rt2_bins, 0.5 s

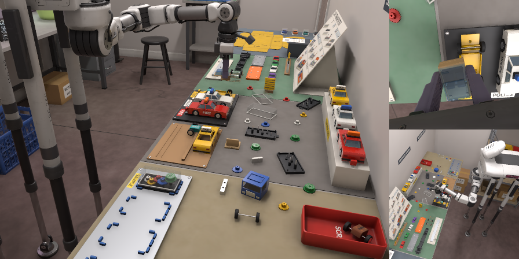R 664 210 896, 0 1 -100, -9 -100 -1, 36. Base. Camera 560 -1041 1322, -1 88 -47, 100 1 1

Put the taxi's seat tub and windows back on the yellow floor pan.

0 115 109 103 128 128 102 183 128 128 128
